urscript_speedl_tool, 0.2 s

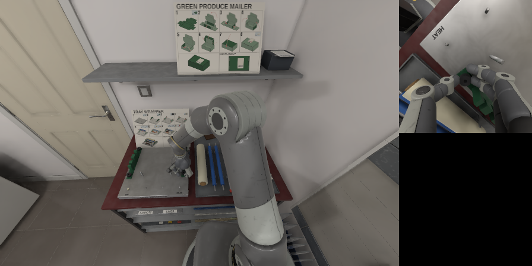R -101 749 429, 0 100 0, -76 0 65, 22, tips 0 -24 175, 30 10 175, 0 21 177, -30 112 166. Base. Camera 816, 0 69 72, 100 0 0

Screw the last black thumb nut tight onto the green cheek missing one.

speedl(in_tool([0.001, -0.002, 0.002, 0.01, 0.01, -1.21]), a=5)
rq_move(212)
set_thumb([0.000, -0.017, 0.003])
set_index([0.000, 0.015, 0.004])
set_middle([0.000, 0.011, 0.003])
set_ring([0.000, 0.005, -0.003])
set_base([0.000, 0.000, 0.00])
